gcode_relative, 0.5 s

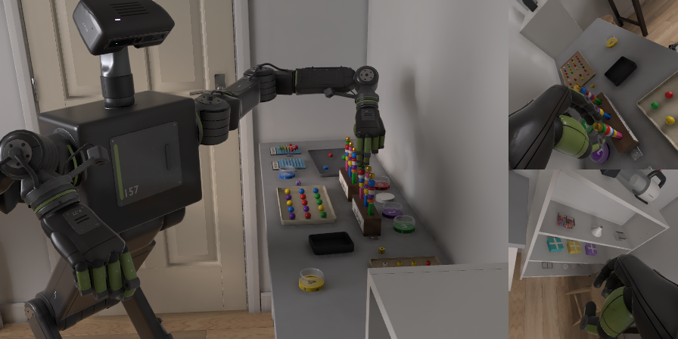R 389 -284 239, 0 1 -100, 99 16 0, 13, tips 17 27 106, 18 67 107, 7 44 74, -10 40 66, -21 39 60. L 206 615 161, 0 0 -100, -63 78 0, 19, tips 15 -30 124, 24 -64 126, 6 -64 125, -10 -40 65, -22 -40 59. Base. Camera 1013 -620 660, -66 67 -34, 72 69 -4

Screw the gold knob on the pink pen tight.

T1 G91 G1 X-1.1 Y-0.5 Z0.3 A0.0 B0.0 C0.0 S13.1
T2 G91 G1 X-2.9 Y-1.4 Z2.3 A0.4 B-0.3 C39.3 S6.9
T2 M100 (thumb) -0.4 -5.8 0.0
T2 M100 (index) 0.1 8.3 -0.8
T2 M100 (middle) 0.0 6.4 0.5
